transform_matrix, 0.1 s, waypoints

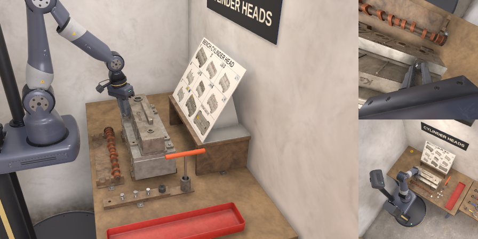R 380 27 132, 10 0 -100, -60 80 -6, 18. Base. Camera 261 -1239 793, 24 84 -49, 96 -28 -1
matrix: -0.795 -0.598 0.099 0.380 -0.601 0.799 -0.004 0.027 -0.077 -0.063 -0.995 0.132; gripper: 0.018
base: 0.000 0.000 0.000

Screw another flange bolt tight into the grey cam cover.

matrix: -0.611 -0.787 0.083 0.338 -0.788 0.615 0.024 -0.019 -0.070 -0.051 -0.996 0.142
base: 0.000 0.001 0.000
